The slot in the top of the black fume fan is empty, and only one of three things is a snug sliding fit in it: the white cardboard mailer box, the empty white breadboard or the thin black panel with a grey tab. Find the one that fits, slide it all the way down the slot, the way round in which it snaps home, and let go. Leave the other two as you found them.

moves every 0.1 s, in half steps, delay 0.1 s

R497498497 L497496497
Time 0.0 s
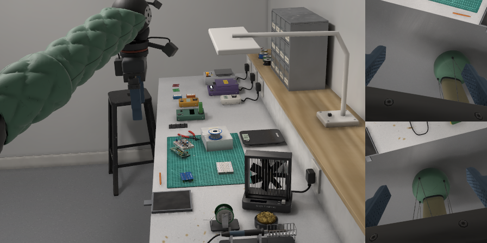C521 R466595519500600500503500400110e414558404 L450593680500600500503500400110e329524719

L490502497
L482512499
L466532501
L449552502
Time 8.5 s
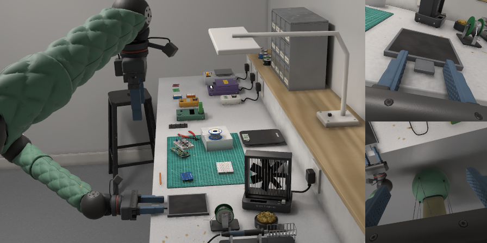C521 R466595519500600500503500400110e415558405 L470700591600505503503500400052e325682677

L499498498500500500460
L499498498500500500460
L498496499500500500460
L498496499500500500465
hold
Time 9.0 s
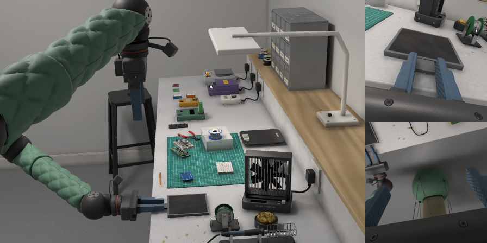C521 R466595519500600500503500400110e415558405 L470701591600505503503500400026e325682677

hold
L500492500
L502484501
L509466498499500504500
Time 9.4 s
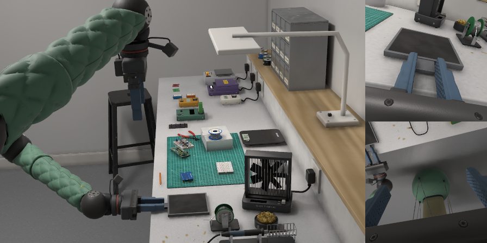C521 R466595519500600500503500400110e415558405 L471699591600505503503500400026e326682677

L519440493499500512500e547478511
L529420492498496520500e569468512
L532416489499492527500e581470501
L534418485497488530500e589478482
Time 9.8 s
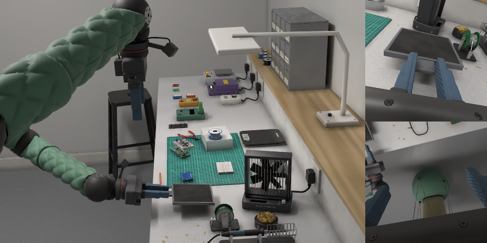C521 R466595519500600500503500400110e415558405 L477685590598519506506500400026e338676680

L534420483497484530500e594486465
L532428482495480530500e594492450
L530434482494480529500e593494439
L532438484494480529500e590492434
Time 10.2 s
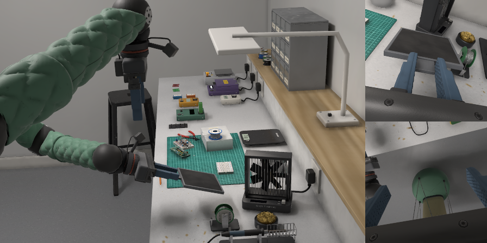C521 R466595519500600500503500400110e415558405 L484669586589542518520499402026e356674671

L534438485492478529500e592490427
L532442482490478528500e589488424
L532446484490478526500e585484423
L532446484488478526500e583478422
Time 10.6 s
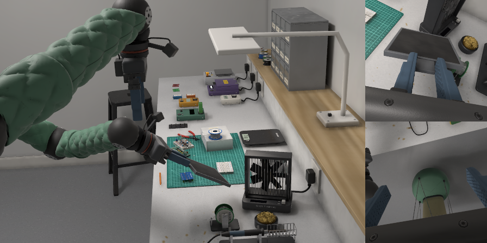C521 R466595519500600500503500400110e415558405 L492657583574561527536499407026e375671656

L532450484488478526500
L533452487486480525500
L533454487485480525500
L532456489485478523500
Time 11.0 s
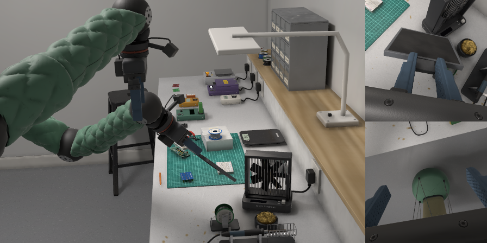C521 R466595518500600500503500400110e415558404 L500647579555578530551498414026e390665639

L534458489485478523500
L534460489484478520500
L532466491484480518500e560428486
L531470494485482516500e565394540
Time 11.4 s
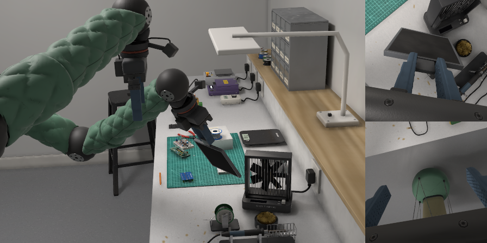C521 R466595518500600500503500400110e415558405 L508640576536589528564498424026e403655629

L535466502480480517500e562388539
R496496505 L535468500478478517500e552406509
L538468497478476517500e547418489
L541472495477478516500e540426483
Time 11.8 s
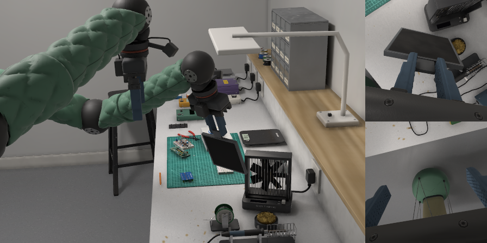C521 R466595519500600500503500400110e415558404 L517634575519596520577497436026e414634634

R496498499 L544474500477478514500e538426484
L546476505477476514500e536424485
L550482508476474512500e532426484
L554484514476474510500e529436473
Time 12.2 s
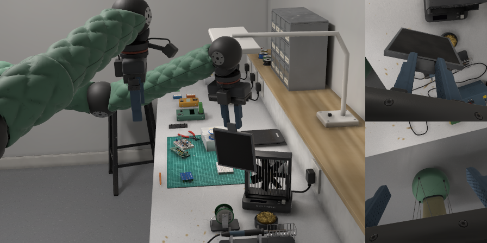C521 R466595518500600500503500400110e414558404 L528629575506600505587497452026e421619633

L562492522482470505500e529444456
R497496503 L569504528489470501500
L570510537496474499500
L557518540501480498500
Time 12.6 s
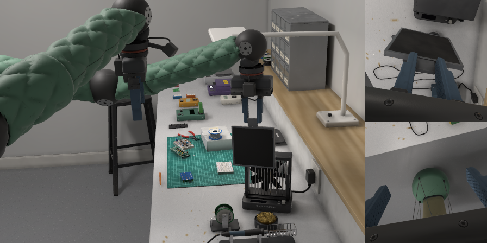C521 R466595518500600500503500400110e414558404 L543630581502600496596497472026e426608626

L541518533501488498500
L521512523
L508506515
L504500509
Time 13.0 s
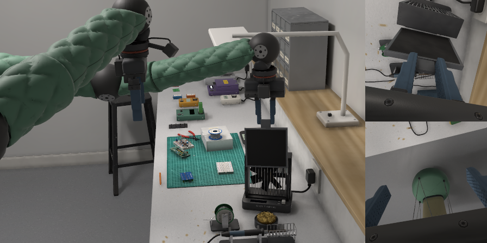C521 R466595518500600500503500400110e414558404 L550633586503600496597496477026e427605622

L499498504
hold
hold
hold
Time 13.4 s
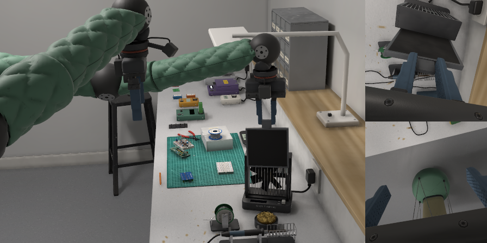C521 R466595518500600500503500400110e414558404 L550634586503600496597496477026e427604622

L496498501
L494502505
L494506507500502500500
L496508507
L496508505499502498500
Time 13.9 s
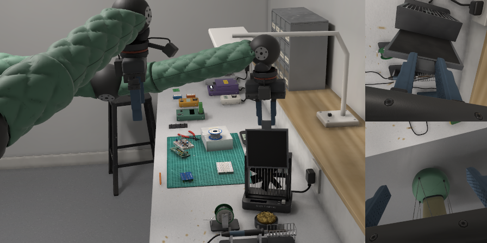C521 R466595518500600500503500400110e414558404 L550635587503600497597496476026e427605622

L495508503
L495508503
L497506503
L497506503
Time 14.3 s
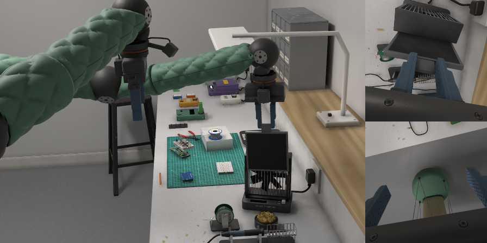C521 R466595518500600500503500400110e414558404 L550638587504600496597495475026e427607623

L493504502
L491500502
L493502502
L495506503
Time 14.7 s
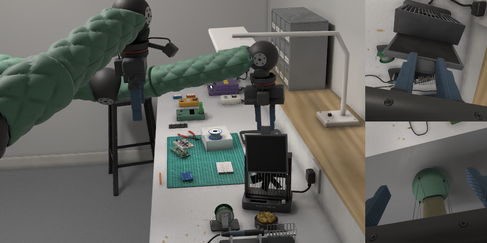C521 R466595518500600500503500400110e414558404 L550639587504600496597495475026e426609624

L497508503499500502500
L499506502
L500504500499500504500
L498500499
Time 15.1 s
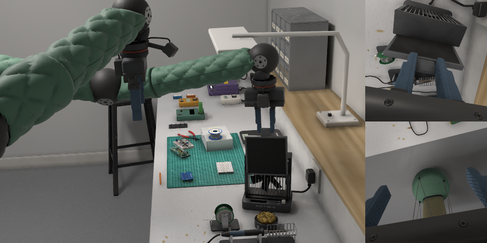C521 R466595518500600500503500400110e414558404 L550641587503600496597496475026e427608622

L496496501500500500500
L496496501
hold
L498500501
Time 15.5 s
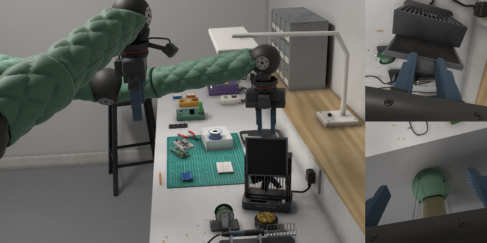C521 R466595518500600500503500400110e414558404 L550642587502600496597497475026e427608622

L501514502499500504500
L502528501498500506500
L500538500
L496542501
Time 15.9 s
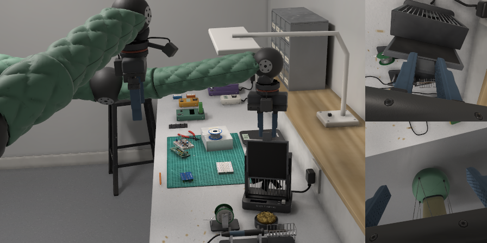C521 R466595518500600500503500400110e414558404 L551646587499600495597500475026e427607618

L493542502
L495536503
L495532503
L494526500
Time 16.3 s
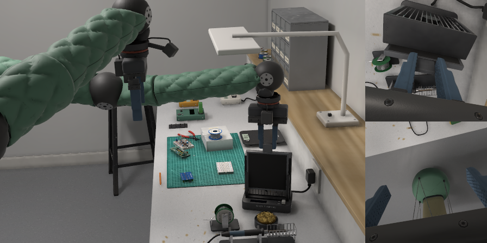C521 R466595518500600500503500400110e414558404 L551656587499600495597499475026e426612618

L494522500
L496518501
L496514501
L496522501
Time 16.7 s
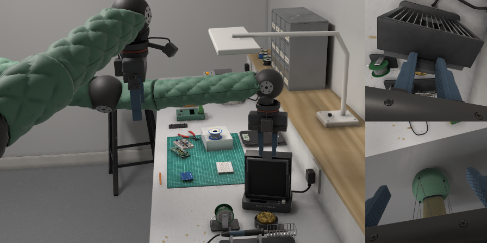C521 R466595518500600500503500400110e414558404 L551660587499600495597499475026e426612617

L496526501
L496528501
hold
L496524501
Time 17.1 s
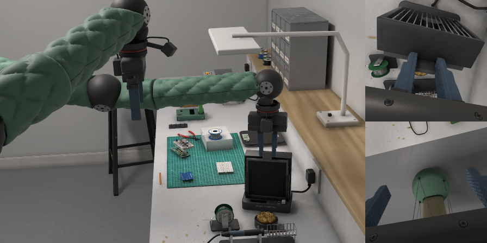C521 R465595518500600500503500400110e415558405 L551660587500600495597499475026e427612615

L496514501
L494504500
L494498500
L494492500
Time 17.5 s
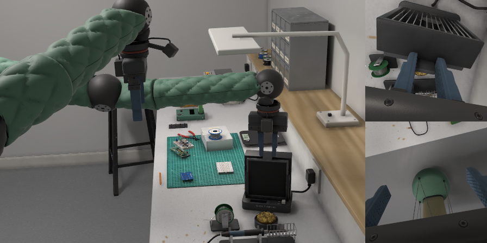C521 R466595518500600500503500400110e415558405 L551660587499600495597500475026e426612616

L494492500
hold
hold
hold
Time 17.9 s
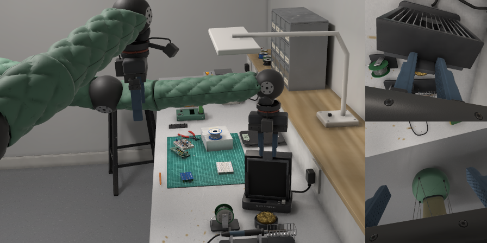C521 R466595518500600500503500400110e414558404 L551660587499600495597500475026e426613617

hold
hold
L496494501500500500531
hold
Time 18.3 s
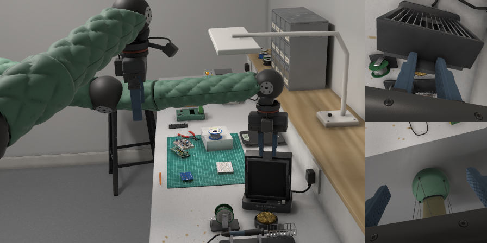C521 R466595518500600500503500400110e414558404 L551660587499600495597500475026e426613617

hold
L493496502
hold
hold
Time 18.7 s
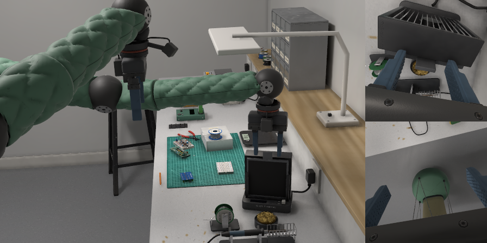C521 R466595518500600500503500400110e414558404 L551660587499600496597500475057e426613617

L496494501
L493482502e514464473
L491466504499500498500
L478452504500500492500
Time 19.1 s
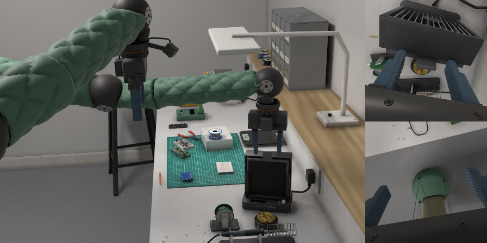C521 R466595518500600500503500400110e414558404 L551656588500600496597499475057e426612620

L462444503500500487500
L449448504498500485500
L433462501499500481500
L420476497500500479500
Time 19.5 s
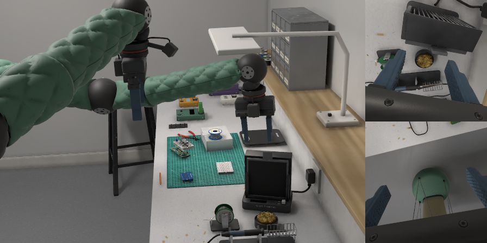C521 R466595518500600500503500400110e414558404 L540646588512599496596487475057e418623636

L415486498499500481500e456556560
L418494497500500485500e458546550
L434500498500500492500e470534531
L459502498
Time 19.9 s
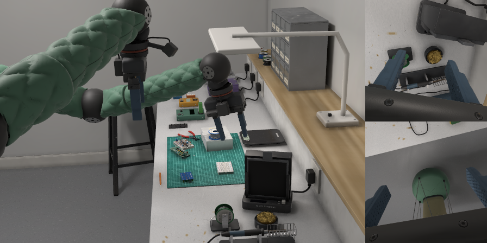C521 R466595519500600500503500400110e414558404 L524644587524597496594476475057e408634650

R498498499 L480500498500500500500
hold
hold
hold
